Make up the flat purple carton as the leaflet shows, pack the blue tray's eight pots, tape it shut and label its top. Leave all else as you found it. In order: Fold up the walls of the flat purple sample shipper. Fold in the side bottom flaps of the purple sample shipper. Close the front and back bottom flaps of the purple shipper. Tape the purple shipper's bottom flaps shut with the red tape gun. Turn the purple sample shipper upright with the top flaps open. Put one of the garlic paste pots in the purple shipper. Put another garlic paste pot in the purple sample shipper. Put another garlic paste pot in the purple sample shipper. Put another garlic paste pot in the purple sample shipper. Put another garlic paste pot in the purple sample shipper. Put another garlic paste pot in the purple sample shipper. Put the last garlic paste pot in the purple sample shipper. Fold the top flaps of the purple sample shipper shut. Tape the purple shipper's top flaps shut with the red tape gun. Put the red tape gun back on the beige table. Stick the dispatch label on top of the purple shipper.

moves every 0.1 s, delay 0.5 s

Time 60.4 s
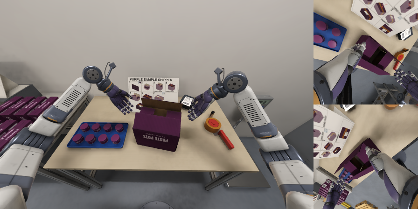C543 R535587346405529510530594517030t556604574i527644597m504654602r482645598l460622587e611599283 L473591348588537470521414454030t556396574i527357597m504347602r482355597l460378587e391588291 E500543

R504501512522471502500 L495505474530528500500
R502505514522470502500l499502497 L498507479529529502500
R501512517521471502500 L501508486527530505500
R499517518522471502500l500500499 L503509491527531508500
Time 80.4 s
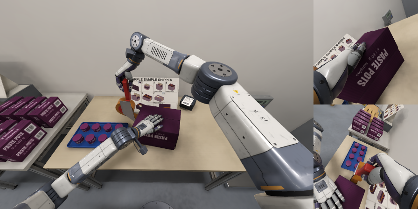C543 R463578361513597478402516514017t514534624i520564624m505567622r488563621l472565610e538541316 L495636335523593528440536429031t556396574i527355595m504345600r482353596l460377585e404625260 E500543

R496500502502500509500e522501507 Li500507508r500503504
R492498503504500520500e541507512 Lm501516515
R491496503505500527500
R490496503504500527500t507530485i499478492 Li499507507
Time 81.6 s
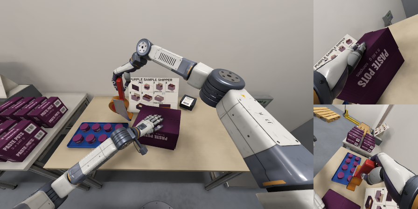C543 R457577362483597484402485513016t517537623i522567626m505569625r488563621l472565610e551548319 L495636335524593528440537429030t556396574i526357597m504347602r482355597l460377585e404625260 E500543

R509501501498500497500
R516502500496500494500 Li500506506
R519502499495500490500
R516502500494500486500 Lm502516516r501503503
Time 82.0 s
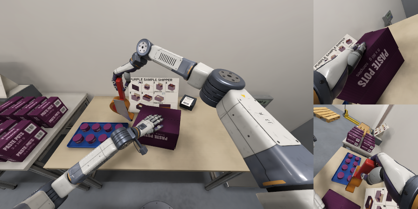C543 R457577362483597484402485513016t517537623i522567626m505569625r488563621l472565610e551548319 L495636335523593528440537429030t556396574i527356597m504346601r482355597l460377585e404625260 E500543

R508501501494499481500 Li500506505
R501501502495499477500 Lr501504503
R498500501496500480500 Lm502518516
Rt505532484m499492497 Li500507507m501519517
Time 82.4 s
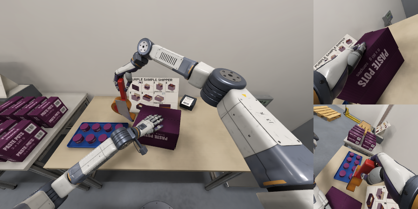C543 R460577361487597481401490513016t517537623i522567626m505569624r488563621l472565610e552547319 L495636335524593528440537429030t556396574i527356597m504346601r482355597l460377585e404625260 E500543

Lr500504504
Li499507507m500517515
Rt509532485i498480492m500489497 Li499507507
Lm501515514r500503504
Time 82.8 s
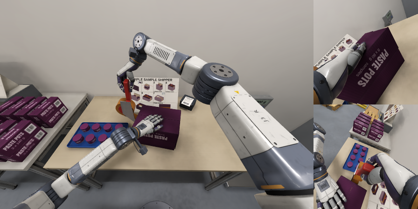C543 R465578361511596474402514513017t516534624i522565625m505567623r488563621l472565610e539542316 L495636335523593528440537429030t556396574i527357597m505346602r483355597l460377585e404625260 E500543

R500500502501500501500 Lm501516514
R496499503503500512500e527503508 Li499507507
R492498504504500522500e542511511
R489497504504500528500e546521510
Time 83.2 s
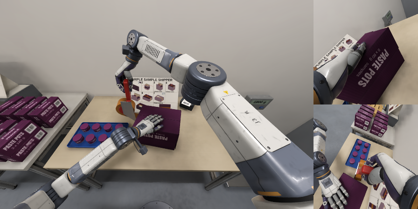C543 R464578361517594472403522513018t513535624i522565625m505570623r488563621l472565610e533541314 L495636335523593529440537429029t556396574i527358597m504347602r483356597l460377585e404625260 E500543

R489497503504500525500e536522507 Lr500503504
R493498503503501516500t503529486i498476491m500492497 Li500507507
Lm501515514r500502503
Rt501528487
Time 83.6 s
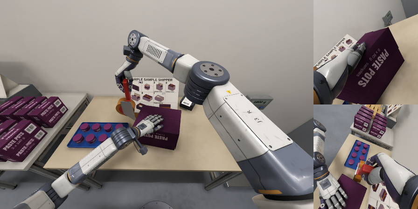C543 R463578361511596474402515513017t515535624i522565625m505568623r488563621l472565610e538541316 L495636335524593528440537429029t556396574i527358597m505347602r483356598l460377585e404625260 E500543

Li500506507r500502502
Lr500504504
Rt498527488 Li500506507r500503503
Li500505506
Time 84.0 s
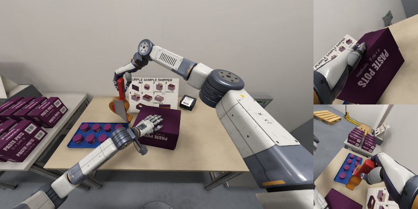C543 R458577362481596480402484513016t519537624i521568625m504567624r488563621l472565610e551549319 L495636335524593529440537429029t556396574i526358598m504347602r482356598l460377585e404625259 E500543

hold
Li500505505
R507500501499500497500t498527487
R514502499498500492500 Lr501503503
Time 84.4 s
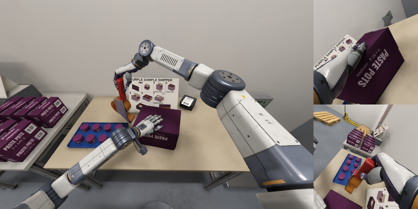C543 R458577362480596480402483514015t520537623i518568625m504566623r488563621l472565610e552549319 L495636335524593529440537429030t556396574i526357597m504347602r482355598l460377585e404625260 E500543

R517502499497500488500 Lm501516515
R514502499497500484500
R507501501496499480500
R501502502495499476500 Li501505506
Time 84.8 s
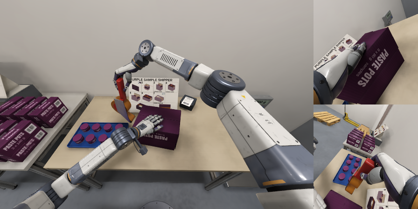C543 R458577362480596480402483514015t519537624i518568625m504566623r488563621l472565610e552549319 L495636335524593528440537429030t556396574i526357597m504346602r482355597l460377585e404625260 E500543

R499500502496500480500t502530486
R500499501t504532485i502479493m500494499 Lm501517516
Li500504505
Rt508531486i500480493m500489498 Li499505505r499504504
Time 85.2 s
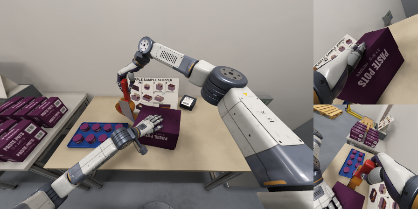C543 R464578361495597477401499514016t516536624i518567625m504567623r488563621l472565610e550545318 L495636335523593528440537429030t556396574i526357597m504346601r482355597l460377585e404625260 E500543

Li499506506
Rt510531486m500487496 Li500505505r500504504
R500500502500500500500 Li500505505r500504505
R497500502501500506500t512531485
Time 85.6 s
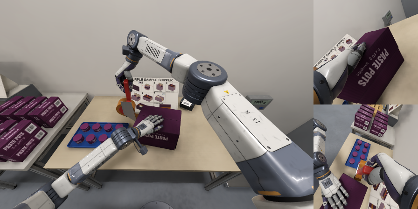C543 R465578360518594472403522513017t510535624i520565625m505570623r488563621l472565610e534540314 L496637335524593528439537429031t556396574i528356597m506346601r483355597l460377585e405625260 E500543

R494500503502500512500 Lm501518516
R492500504503500515500
R492500503504500514500m499491497e525507506
R494499501505501511500t505530486i500478492 Li500505505
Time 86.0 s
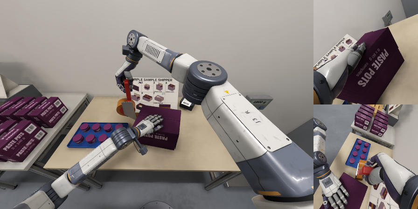C543 R465578360518594472403522513018t509535624i520564625m505571624r488563621l472565610e534540314 L495636335524593528440537429030t556396574i527357597m504346601r482355597l460377585e404625260 E500543

R496499499506502508500
R497499499506502506500t502528487i501476491
R497500499506502506500
R497500499506502506500
